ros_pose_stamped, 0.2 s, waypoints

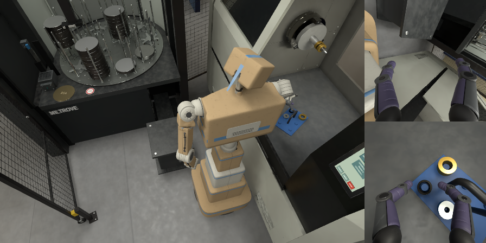R 218 -644 910, -19 -62 -76, -96 30 0, 55, tips 0 -36 146, 0 35 147. L 147 267 775, 79 -12 -60, 59 40 70, 126, tips 0 75 146, 0 -74 147. Base. Camera -732 432 2433, 57 -9 -82, -24 -97 -6
right_pose: {position: {x: 0.2181, y: -0.6441, z: 0.9098}, orientation: {x: 0.557, y: -0.756, z: 0.204, w: 0.275}}
right_gripper: {position: 0.0547}
right_thumb: {thumb_x: 0.0000, thumb_y: -0.0358, thumb_z: 0.1461}
right_index: {index_x: 0.0000, index_y: 0.0355, index_z: 0.1467}
left_pose: {position: {x: 0.1472, y: 0.2672, z: 0.7753}, orientation: {x: 0.512, y: 0.734, z: 0.196, w: 0.401}}
left_gripper: {position: 0.1261}
left_thumb: {thumb_x: 0.0000, thumb_y: 0.0746, thumb_z: 0.1460}
left_index: {index_x: 0.0000, index_y: -0.0741, index_z: 0.1465}
base: {forward: 0.0000, left: 0.0000, turn_left: 0.000}

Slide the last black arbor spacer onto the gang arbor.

right_pose: {position: {x: 0.2184, y: -0.6450, z: 0.8858}, orientation: {x: 0.558, y: -0.756, z: 0.205, w: 0.274}}
right_thumb: {thumb_x: 0.0000, thumb_y: -0.0359, thumb_z: 0.1462}
right_index: {index_x: 0.0000, index_y: 0.0357, index_z: 0.1467}
left_pose: {position: {x: 0.1472, y: 0.2672, z: 0.7753}, orientation: {x: 0.512, y: 0.734, z: 0.197, w: 0.401}}
